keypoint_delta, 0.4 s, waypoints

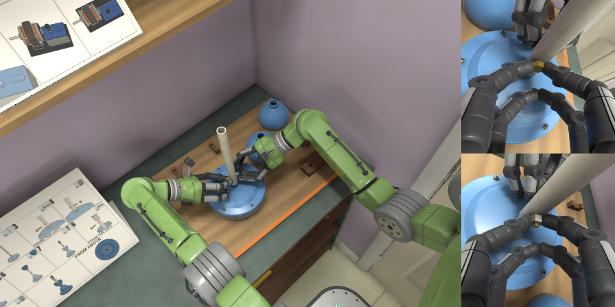R -73 820 501, -79 59 -16, -52 -51 69, 8, tips 18 -13 147, 18 11 146, -18 6 144, -18 -5 143. L -117 823 455, 81 50 30, 54 -45 -71, 6, tips 17 11 146, 18 -11 146, -18 -4 145, -18 5 144. Base. Camera 1786, -10 82 57, 99 12 0

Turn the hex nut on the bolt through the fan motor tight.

R489493514521507473527525465t500517493i500478488m500486492r500515493 L507497490481517527486503520t500472483i502542469m500536472r500464473 B500500500
